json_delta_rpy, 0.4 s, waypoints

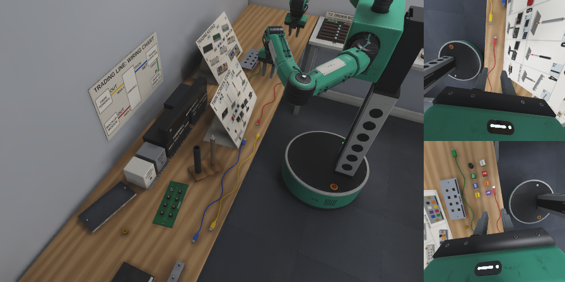R 429 -138 285, 0 -26 -97, -100 1 0, 30. L 446 297 286, 0 4 -100, 100 -8 -1, 30. Base. Camera 178 1543 1192, 28 -60 -75, -91 -41 -1

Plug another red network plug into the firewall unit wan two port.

{"right": {"position": {"x": -0.2, "y": -42.6, "z": -147.8}, "rotation": {"roll": 0.1, "pitch": 0.0, "yaw": 0.0}, "grip": 0.28}, "left": {"position": {"x": -2.4, "y": 41.7, "z": -148.0}, "rotation": {"roll": -0.1, "pitch": -0.5, "yaw": 1.3}}}
